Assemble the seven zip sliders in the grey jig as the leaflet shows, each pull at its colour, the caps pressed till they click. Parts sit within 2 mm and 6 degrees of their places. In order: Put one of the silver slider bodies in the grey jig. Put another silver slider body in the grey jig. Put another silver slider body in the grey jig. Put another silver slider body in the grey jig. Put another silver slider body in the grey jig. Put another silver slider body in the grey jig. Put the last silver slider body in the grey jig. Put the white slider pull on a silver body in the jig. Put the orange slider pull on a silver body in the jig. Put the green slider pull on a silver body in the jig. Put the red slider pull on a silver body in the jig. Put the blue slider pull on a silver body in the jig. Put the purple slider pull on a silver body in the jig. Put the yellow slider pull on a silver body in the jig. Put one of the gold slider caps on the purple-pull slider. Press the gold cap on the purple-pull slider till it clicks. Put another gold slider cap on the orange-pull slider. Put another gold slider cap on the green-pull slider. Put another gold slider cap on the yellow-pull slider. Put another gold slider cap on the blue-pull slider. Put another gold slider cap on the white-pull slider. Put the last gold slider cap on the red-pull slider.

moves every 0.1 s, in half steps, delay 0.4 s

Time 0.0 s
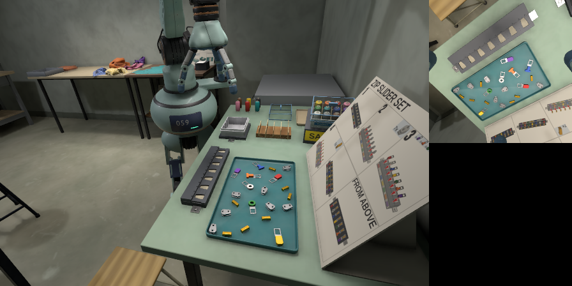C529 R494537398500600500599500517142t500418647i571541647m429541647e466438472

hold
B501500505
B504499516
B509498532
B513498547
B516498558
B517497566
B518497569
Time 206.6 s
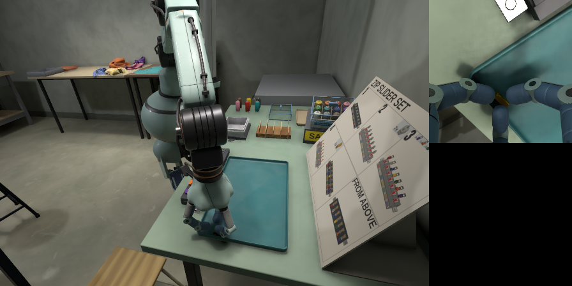C529 R490604337500600500599500517016t500484632i513508633m486508633e477489406

R499502502
R501502503
R502502508
R506500514
R508500520m500501501
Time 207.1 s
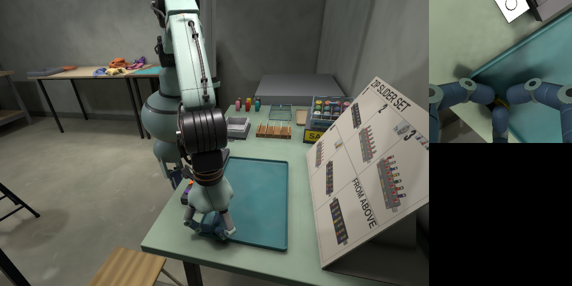C529 R490605337500600500599500517016t500484632i513508633m486508632e477490406

R508502523
R508502523m500501501
R508500520
R503498511
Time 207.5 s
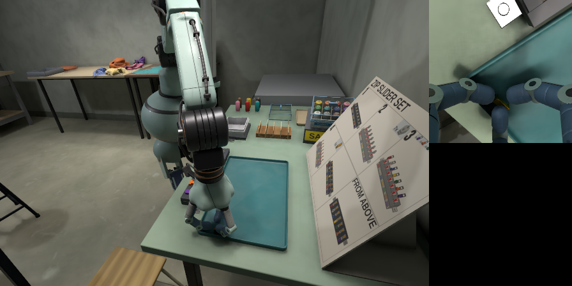C529 R491605339500600500599500517016t500484632i513508633m486507632e478488406

R501496503m500501501
R501488498500496500500
R504482497500488500500
R506484497500472500500m500499499
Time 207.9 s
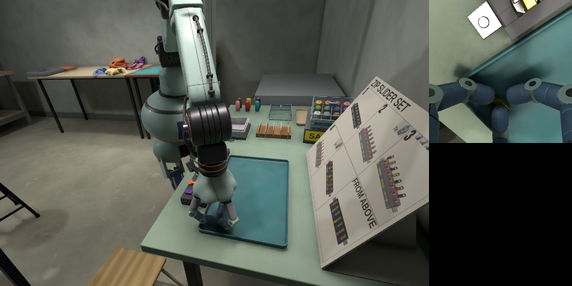C529 R493605344500600499599500517016t500484632i513508633m486508633e479485408

R508490493500456500500
R509496491500444500500
R511500492500438500500
R511500492500442500500
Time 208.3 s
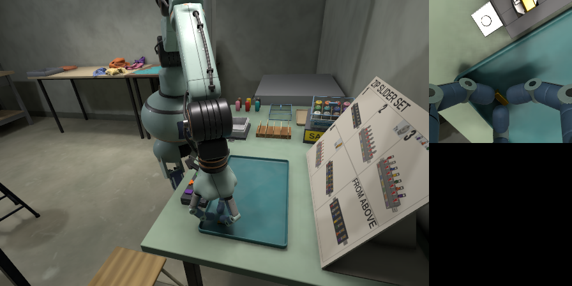C529 R493602344500600499597500524016t500484632i513508633m486509633e479483409

R508502493500452500500
R506506494500466500500
R505508496500476500500
R503504499500488500500
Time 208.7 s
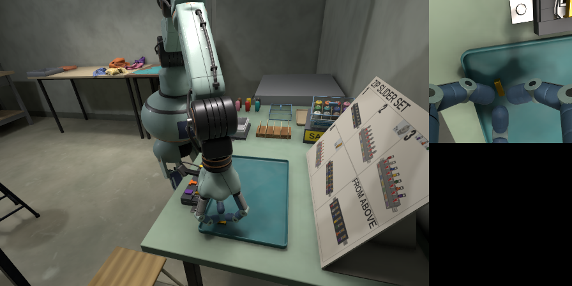C529 R495601342500600499582500557016t500484632i513508633m486508632e480484409

R500502500
R500500500
hold
R500500500
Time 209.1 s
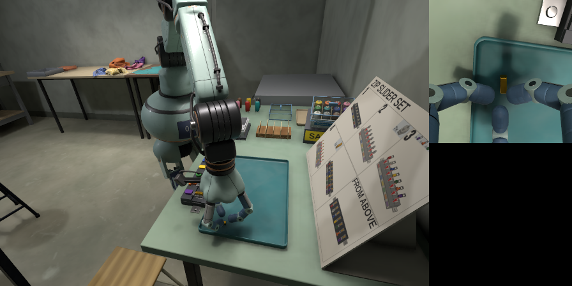C529 R497603341500600500561500579016t500484632i513508633m486508632e481486408

R499506502
R499512506
R499514506
R499512502t500505500i496497500m504498500
R500508500
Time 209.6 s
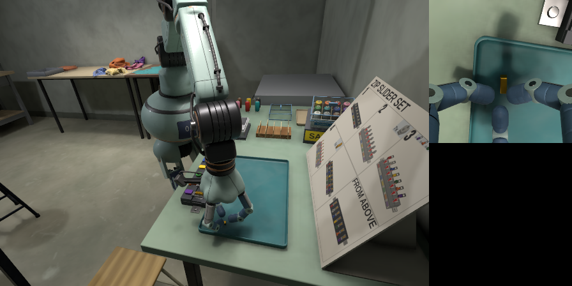C529 R497603341500600499561501579016t500484632i513508633m486508632e481486408

R500504500i495497500m504498500
Rt500504500i495497500m504498500
Rt500499500i500500499m504498500
Rm504498500
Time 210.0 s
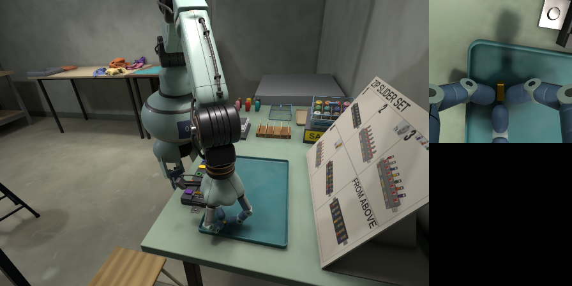C529 R497605342500600500561500579012t500486632i512507633m487507632e481487408

Rt500499499m504498500
R500500500t500503499i496497498m501499499
R500496500i495497498m501500498
R500488500t500503499
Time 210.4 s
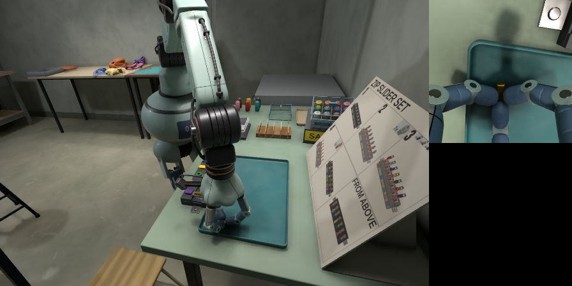C529 R496606342500600499561501579006t500489633i510506634m491505633e481487408

R500480504t500503498m500500499
R501470519500502500500
R502464535i497496498
R502464556500506500500
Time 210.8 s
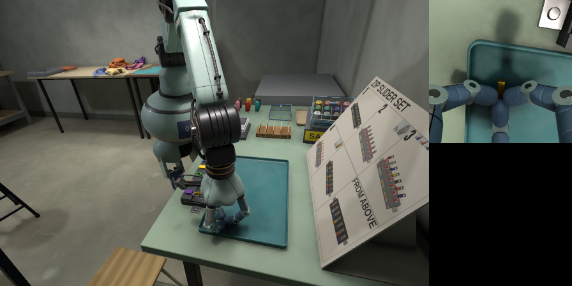C529 R497605342500600500561500579004t500488633i509507633m494503631e481487408

R503468579502508501500
R504478599502508501500
R503486613500510500500
R505492623500510500500
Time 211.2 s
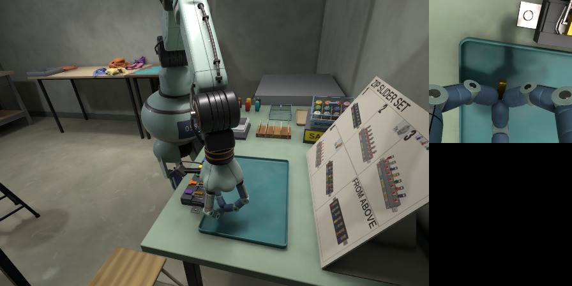C529 R497599347500600499562501578004t500488633i508507633m493503631e481481411

R504496624503510499500
R505500623503508499500i498495497m501500500
R503500622502506501500
R503502613502504501500
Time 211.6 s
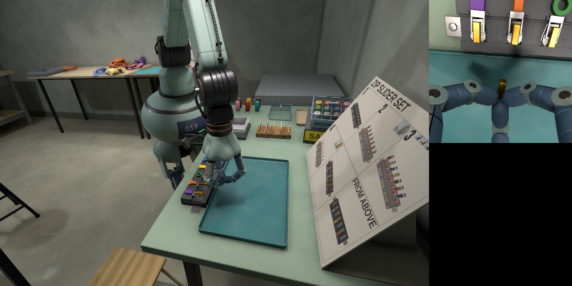C529 R498594366500600499567501574004t500488633i508507633m493503631e482466421

R503502604
R503504592503502499500
R504508577
R504512561502500501500
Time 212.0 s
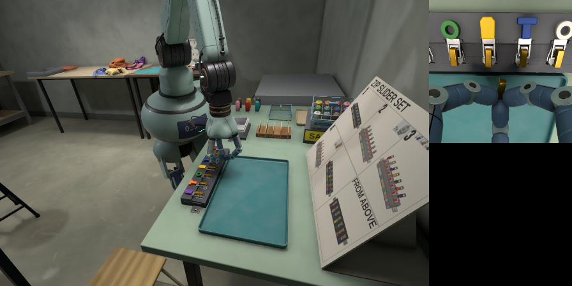C529 R499594393500600499572501570004t500488633i508507633m493504631e483455433

R501512548
R501514528
R500516509
R499512502
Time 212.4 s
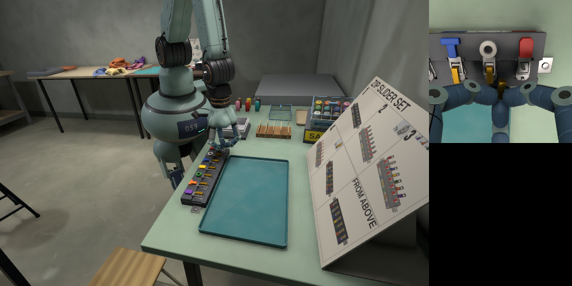C529 R500595413500600499573500569004t500488633i508507633m494504631e486451440

R500504500
hold
hold
R502502501500486500500
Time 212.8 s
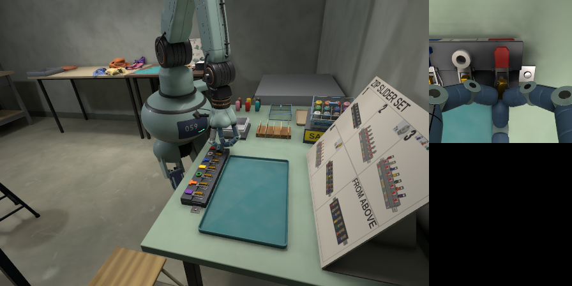C529 R500599420500600500572500569004t500488633i508507633m494504631e488452440

R502506501500476500500
R502508501500482500500
R500508500
R500508500
R500508500
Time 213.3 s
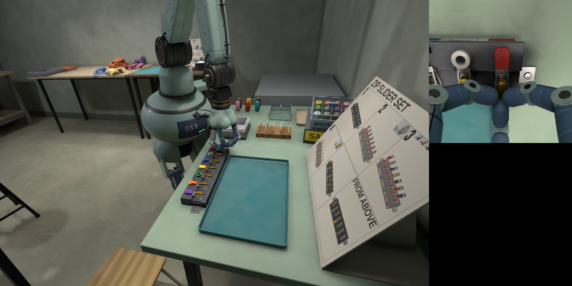C529 R500599420500600500570500572004t500488633i508507633m494504631e489452440

R500508500
R500508500
hold
hold
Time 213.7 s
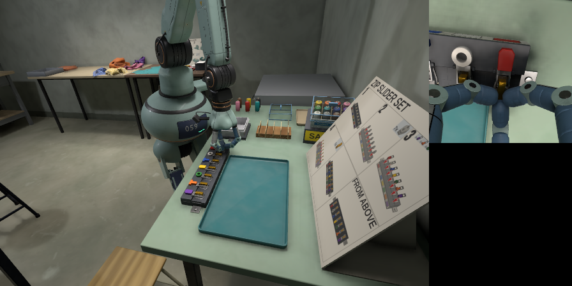C529 R500600421500600500564500577004t500488633i509507633m494504631e489453439

hold
R500502500t500502499i499497499
R500500500t500500501i499500500
R500498500t500498500i502501500m498501500
Rt500495500i504502500m496502500
R499496502i504502500
R499494502t500498500i504501500m495503501
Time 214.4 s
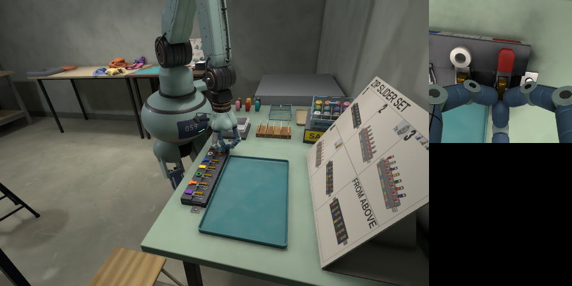C529 R500601421500600500564500577004t500488633i509507633m494504631e490454438

R500486500m496503501
R500478500t500496500i505502500m493504501
R500466500t500484500i515508500m484509501
R500452500t500482505i521511509m478512510
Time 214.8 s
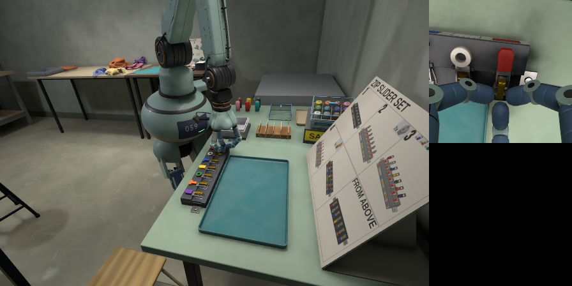C529 R500601421500600500564500577011t500484633i511508633m491505631e490453439

R499436497t500481509
R497426496t500490507
R497424494t500495504
R497426489t500499501
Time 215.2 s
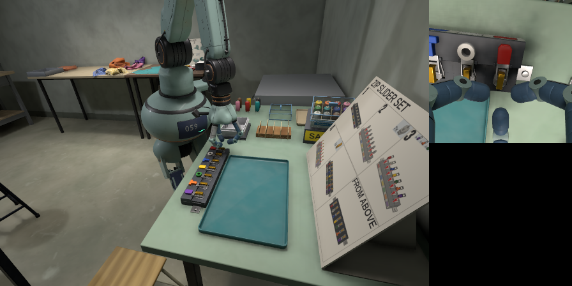C529 R500594421500600499564500577032t500475633i520512633m480511633e487450442

R491444479t500497501
R486468470t500500499
R486490467t500499500
R487500473
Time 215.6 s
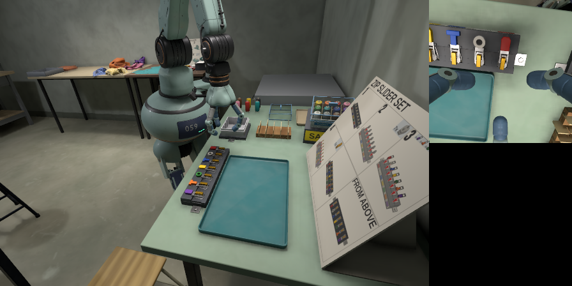C529 R500580420500600499564501577062t500461641i534520642m466519642e479440455

R492504485
hold
hold
hold
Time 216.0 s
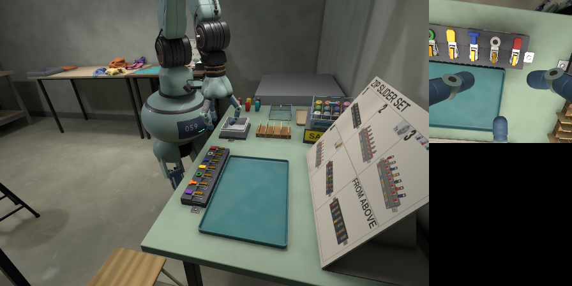C529 R497572414500600500564500577063t500461642i535520642m466520642e474438459

hold
hold
hold
hold
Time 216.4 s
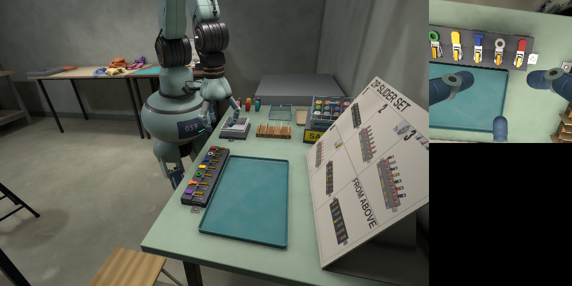C529 R496573412500600500564500577064t500460642i535520642m466520642e475438457

hold
hold
hold
hold
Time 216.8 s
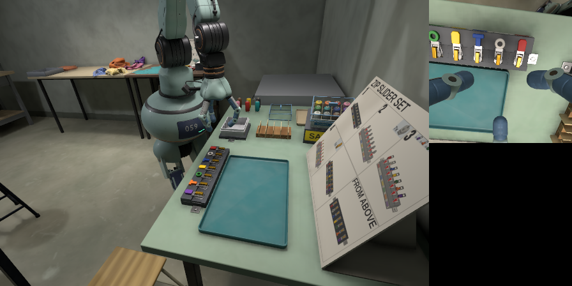C529 R496573412500600500564500577064t500460642i535520642m466520642e475438457

hold
hold
hold
hold
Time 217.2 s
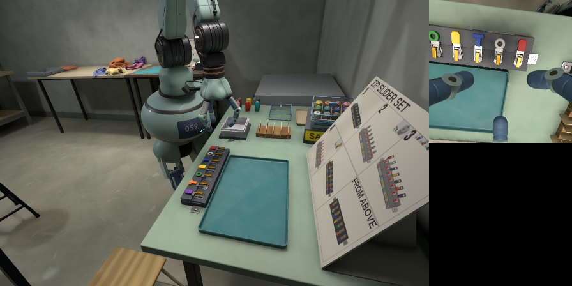C529 R496573412500600500564500577064t500460642i535520642m466520642e475438457

done
